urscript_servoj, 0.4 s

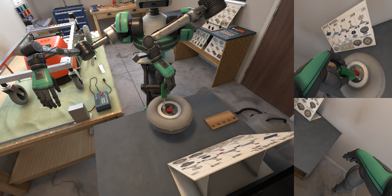R joints 64 51 -22 66 71 -87 -29, 584 -436 281, 0 0 -100, 89 46 0, 95, tips 15 -8 124, 21 102 126, 4 102 125, -12 103 122, -27 100 104. L joints 128 14 -120 96 93 -90 127, 490 61 257, 0 -1 -100, -58 -81 1, 23, tips 15 -27 124, 24 -65 125, 6 -65 125, -10 -43 56, -22 -42 51. Torso joints 319. Base. Camera 1016 50 690, -72 -11 -69, -8 99 -7
servoj([1.1180, 0.8940, -0.3849, 1.1569, 1.2385, -1.5236, -0.5087]) # right
rq_move(2) # right
set_thumb([0.015, -0.008, 0.124]) # right
set_index([0.021, 0.102, 0.126]) # right
set_middle([0.004, 0.102, 0.125]) # right
set_ring([-0.012, 0.103, 0.122]) # right
set_little([-0.027, 0.100, 0.104]) # right
servoj([2.2282, 0.2429, -2.0902, 1.6837, 1.6154, -1.5781, 2.2228]) # left
rq_move(193) # left
set_thumb([0.015, -0.027, 0.124]) # left
set_index([0.024, -0.065, 0.125]) # left
set_middle([0.006, -0.065, 0.125]) # left
set_ring([-0.010, -0.043, 0.056]) # left
set_little([-0.022, -0.042, 0.051]) # left
set_torso([0.319])
set_base([0.000, 0.000, 0.0000])

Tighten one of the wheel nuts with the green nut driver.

servoj([1.1190, 0.8941, -0.3848, 1.1560, 1.2387, -1.5241, -0.5093]) # right
set_thumb([0.015, -0.009, 0.124]) # right
set_index([0.021, 0.102, 0.125]) # right
set_little([-0.028, 0.102, 0.104]) # right
servoj([2.2685, 0.4643, -2.0918, 1.9201, 1.3871, -1.2712, 1.7664]) # left
rq_move(234) # left
set_thumb([0.015, -0.047, 0.118]) # left
set_index([0.022, -0.055, 0.122]) # left
set_middle([0.006, -0.056, 0.121]) # left
set_little([-0.021, -0.041, 0.051]) # left
set_base([0.000, 0.000, -0.0003])
